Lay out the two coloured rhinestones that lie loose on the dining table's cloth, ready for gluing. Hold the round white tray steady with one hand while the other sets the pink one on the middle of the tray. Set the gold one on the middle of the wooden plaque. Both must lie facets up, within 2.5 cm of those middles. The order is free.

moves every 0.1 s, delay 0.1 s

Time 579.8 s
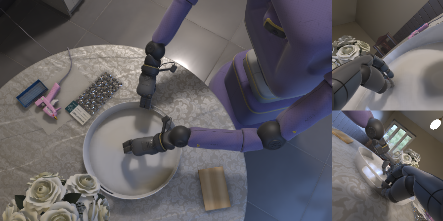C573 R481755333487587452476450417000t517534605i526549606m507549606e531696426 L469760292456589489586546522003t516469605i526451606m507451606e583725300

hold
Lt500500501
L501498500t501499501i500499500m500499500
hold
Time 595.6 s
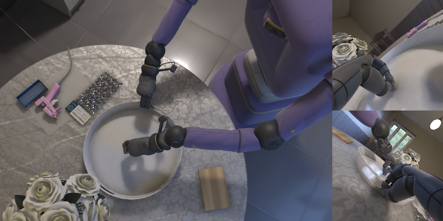C573 R481755333487587452477450417000t517534605i526549606m507549606e531696426 L468759292464593491590537523000t516476606i526471589m507471589e580721299

L504499501500500498500
Lt499498500
Lt499497499
hold
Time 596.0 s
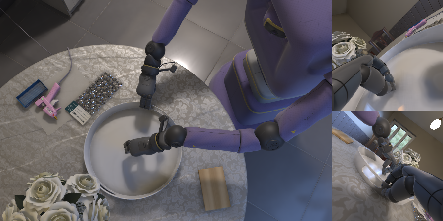C573 R481755333487587452477450417000t517534605i526549606m507549606e531696426 L469759292466594491591535524000t516477606i526471589m507471589e580720298

hold
hold
hold
Lt499498500
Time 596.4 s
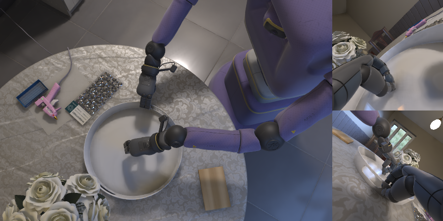C573 R481755333487587452477450417000t517534605i526549606m507549606e531696426 L469759292466594491591535524000t516476606i526471589m507471589e580720298

hold
L501499501500500499500
L502499501500500498500
L503499501501500497500
